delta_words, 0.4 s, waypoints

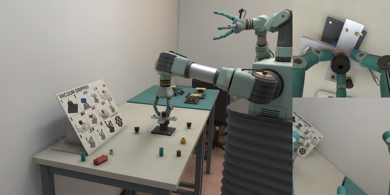R 388 -23 1557, -100 7 6, 5 -12 99, 142, tips 0 -82 147, 71 41 147, -71 41 147. L 102 434 1419, 0 100 0, 52 0 -86, 36, tips 0 26 146, 22 -13 146, -23 -13 146. Base. Camera 538, 0 24 97, 100 -1 0

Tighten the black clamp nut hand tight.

R right 0 tipaway 0 L left 1 up 1 ccw 43 open 1t500500500i500500500m500500500 B500500500
